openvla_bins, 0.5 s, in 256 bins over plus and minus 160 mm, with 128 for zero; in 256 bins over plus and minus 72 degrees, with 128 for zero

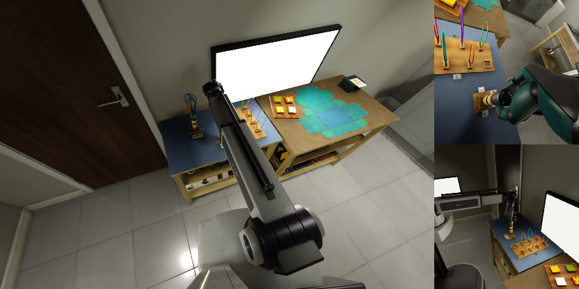R 43 -125 937, -18 47 86, 89 46 -6, 19, tips 14 19 122, 15 73 123, 7 33 70, -7 29 64, -17 31 56. Base. Camera 892, 0 -55 -84

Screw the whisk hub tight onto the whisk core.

129 127 129 128 71 40 70 129 127 128 128 132 128 127 131 139 127 129 138 128 129 137 128 128 128
